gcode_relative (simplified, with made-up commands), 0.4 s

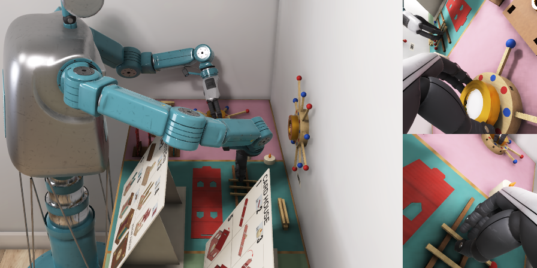R 519 -276 31, -11 -11 -99, 28 95 -14, 12, tips 15 33 124, 21 60 125, 4 60 125. L 568 99 40, 24 -5 -97, 20 98 0, 64, tips 16 -6 125, 21 -86 125, 3 -84 126. Base. Camera -50 -1600 1067, 27 81 -52, 95 -31 1

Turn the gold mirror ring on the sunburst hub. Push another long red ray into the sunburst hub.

T1 G91 G1 X0.1 Y-0.6 Z-10.0 A0.0 B0.0 C0.0 S12.3
T2 G91 G1 X0.0 Y1.0 Z-0.3 A0.0 B0.0 C-0.5 S70.0
T2 M100 (thumb) -1.4 4.3 0.0
T2 M100 (index) -0.1 -5.0 0.0
T2 M100 (middle) -0.1 -5.6 0.2
